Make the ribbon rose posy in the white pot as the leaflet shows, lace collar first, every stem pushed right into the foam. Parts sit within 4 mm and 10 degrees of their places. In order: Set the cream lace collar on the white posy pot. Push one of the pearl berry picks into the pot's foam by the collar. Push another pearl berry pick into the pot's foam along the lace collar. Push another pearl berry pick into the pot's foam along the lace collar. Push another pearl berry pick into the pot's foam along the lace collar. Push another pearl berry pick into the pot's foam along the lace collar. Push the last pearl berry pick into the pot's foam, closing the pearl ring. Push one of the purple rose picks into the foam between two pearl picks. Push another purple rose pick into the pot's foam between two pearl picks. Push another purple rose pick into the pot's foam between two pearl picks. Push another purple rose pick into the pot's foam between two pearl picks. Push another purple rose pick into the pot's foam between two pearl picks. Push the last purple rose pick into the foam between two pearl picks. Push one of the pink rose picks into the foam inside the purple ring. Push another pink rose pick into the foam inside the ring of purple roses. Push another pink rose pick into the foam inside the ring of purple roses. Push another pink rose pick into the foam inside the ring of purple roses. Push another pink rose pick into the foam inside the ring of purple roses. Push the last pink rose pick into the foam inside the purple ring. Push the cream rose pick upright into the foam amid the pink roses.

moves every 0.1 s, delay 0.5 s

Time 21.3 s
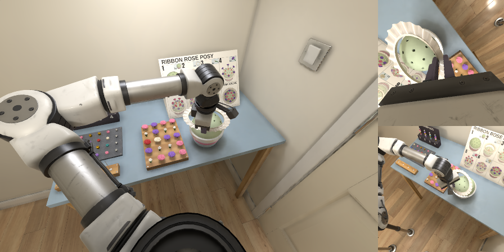C546 R514613353504598517476517405013e432551302

hold
hold
hold
R500500500500500500511
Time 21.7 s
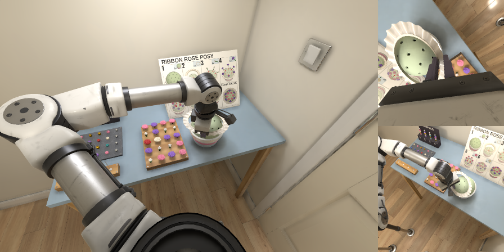C546 R514618353504598517476518405014e431553302

hold
hold
hold
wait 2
R499495499
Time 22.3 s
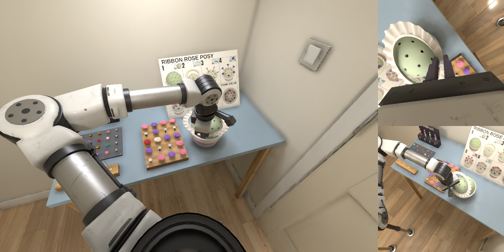C546 R514619353504598517476518405013e431554302

R498487497500500501500
R491485495500501505500
R481491496501502511500
R470502497502503516500e501493497
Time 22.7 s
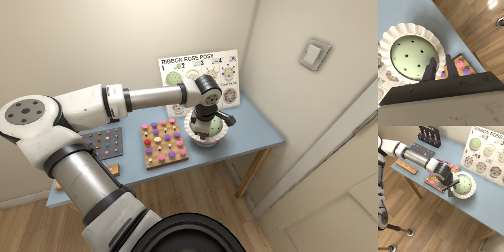C546 R514619353504598517476518405024e431554302

R463510499503504518500e497505498
R460515499502504518500e496505497
R459516500502503518500e498496495
R458517500503503519500e499491494
